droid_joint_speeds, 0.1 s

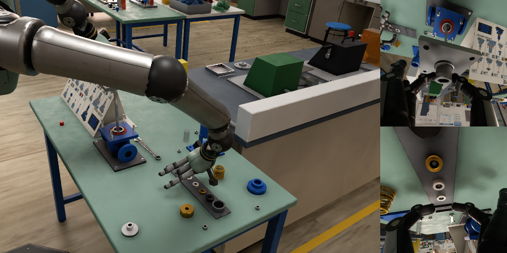R joints 83 41 -127 68 -34 36 -50, 571 -274 34, -6 50 -87, -100 1 8, 30, tips 0 -25 129, 23 102 129, 0 23 131, -23 103 129. L joints 135 -5 -110 130 -69 0 142, 426 -4 331, 53 9 -84, -20 98 -2, 25, tips 0 22 144, 23 -80 145, 0 -21 146, -23 -80 145. Torso joints 785. Base. Camera -8 -1040 778, 51 70 -50, 83 -56 7

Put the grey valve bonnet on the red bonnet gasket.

[0.00, 0.00, 0.00, 0.00, 0.01, 0.00, 0.00, 0.77, 0.000, 0.000, 0.000, 0.000, 0.000, 0.000, 0.000, 0.000, 0.000, 0.000, 0.000, 0.000, -0.07, -0.07, -0.01, -0.03, -0.03, -0.05, 0.05, 0.92, 0.000, 0.000, 0.000, 0.000, 0.000, 0.000, 0.000, 0.000, 0.000, 0.000, 0.000, 0.000, 0.003, 0.000, 0.000, 0.00]
